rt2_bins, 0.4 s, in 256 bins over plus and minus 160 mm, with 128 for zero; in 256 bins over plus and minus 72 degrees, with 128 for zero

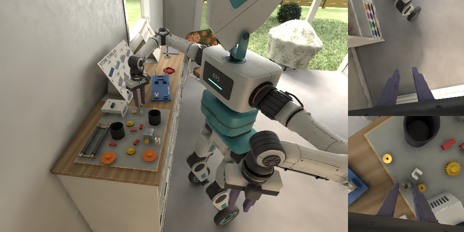R 403 -340 62, 0 0 -100, 94 33 0, 34. L 339 430 177, 0 0 -100, -82 57 0, 32. Base. Camera 643 587 750, -35 -68 -64, -90 44 2

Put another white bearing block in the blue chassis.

0 128 128 116 128 128 129 254 128 128 128 128 128 128 190 128 128 128
